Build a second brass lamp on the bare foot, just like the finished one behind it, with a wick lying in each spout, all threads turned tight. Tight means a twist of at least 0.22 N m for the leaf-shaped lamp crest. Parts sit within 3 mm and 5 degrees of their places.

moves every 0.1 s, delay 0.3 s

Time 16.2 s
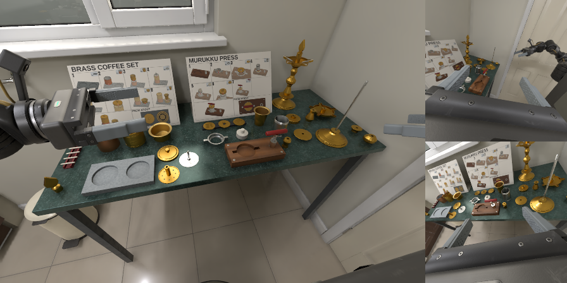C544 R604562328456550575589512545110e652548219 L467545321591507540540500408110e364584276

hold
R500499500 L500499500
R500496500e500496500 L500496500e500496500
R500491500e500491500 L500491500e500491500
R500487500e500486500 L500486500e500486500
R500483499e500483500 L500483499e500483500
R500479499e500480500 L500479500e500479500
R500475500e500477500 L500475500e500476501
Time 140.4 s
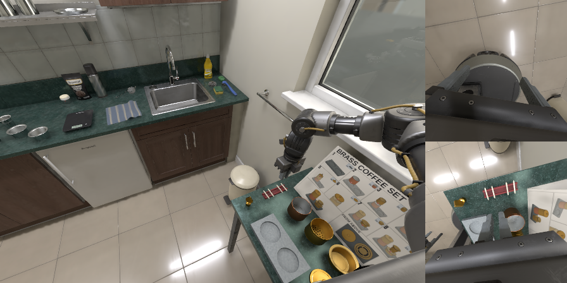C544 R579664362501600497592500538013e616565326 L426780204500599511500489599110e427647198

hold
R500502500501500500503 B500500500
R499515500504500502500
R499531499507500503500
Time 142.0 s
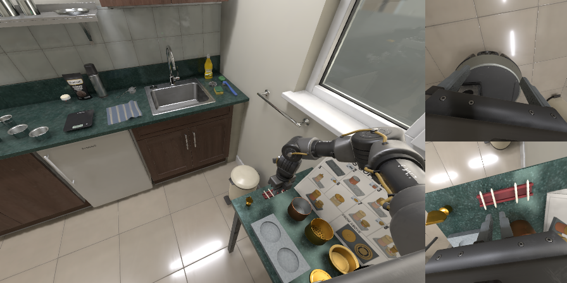C544 R578693360501600497592500539016e608583328 L425780205500599511500489599110e427648199

R499510504
R498520508
R498525507
R498521505
R499515502
R500510500
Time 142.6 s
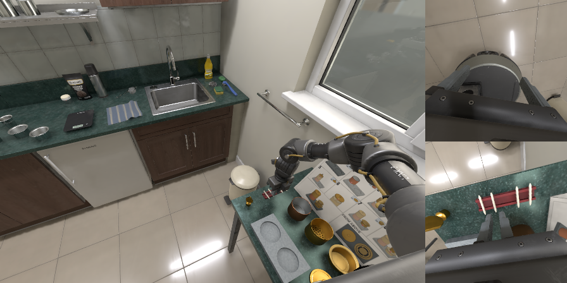C544 R578700362501600497592500539016e603587328 L425780205500599511500489599110e427648199

R500505500
R500503500
R500502500
hold
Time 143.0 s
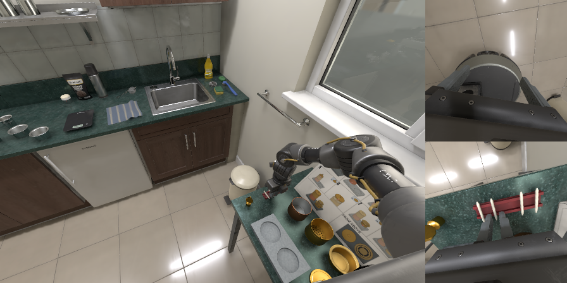C544 R577704362501600497592500539016e600591328 L425780205500599511500489599110e427648199

hold
hold
hold
R500501500500500500484
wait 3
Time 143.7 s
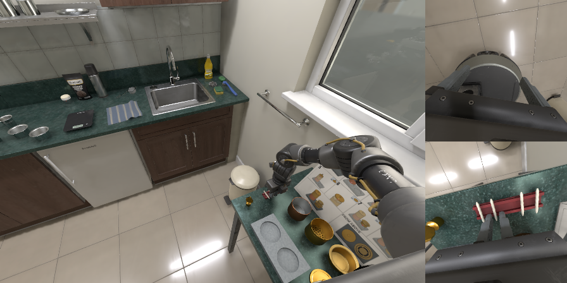C544 R577705363501600497592500539016e600591328 L425780205500599511500489599110e427648199

R501494498
R502480496
R502463496502500501500
R501449497507500503500e539463491
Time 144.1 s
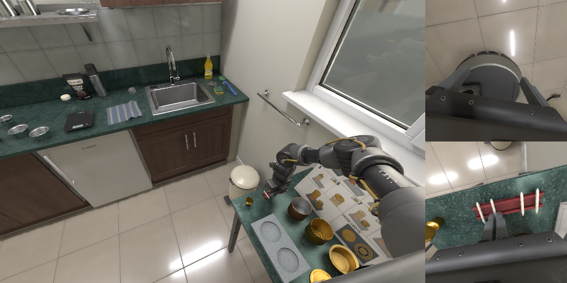C544 R577704363501600497592500539004e600591328 L425780205500599511500489599110e427648199

R501440498511500505500e545459485
R500435500512500505500
R499437501506500503500
R499444500497500499500
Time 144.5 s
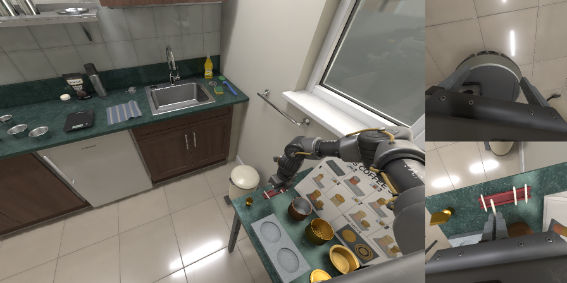C544 R578688361499600504592500539004e610581326 L425780205500599511500489599110e427647198

R500453499490500496500
R500462499489500495500
R500473498490501496500
R501483498493500497500
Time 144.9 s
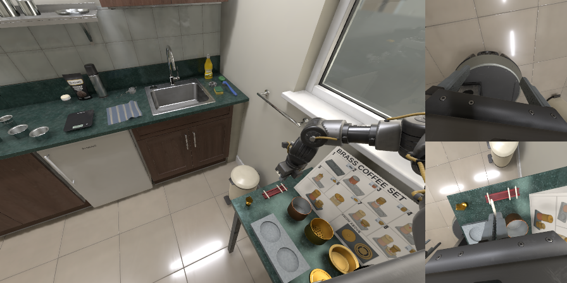C544 R578664361497600509592500539004e622567322 L425780205500599511500489599110e426647198

R501491499
hold
hold
hold
